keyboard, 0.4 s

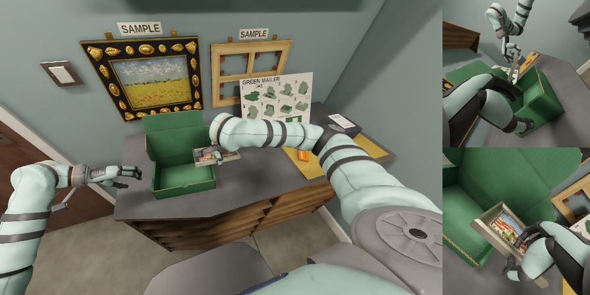R -2 417 317, 4 99 -16, -21 17 96, 9, tips 15 23 91, 17 53 93, 5 38 53. L -292 453 250, 40 90 18, -82 44 -36, 44, tips 13 -11 105, 18 -67 105, 4 -68 105. Base. Head -18 44. Camera 566, 2 74 67, 100 -2 0

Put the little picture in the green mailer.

R> a90 f3 s23 k3 l1 x9 index -1 -1 -1
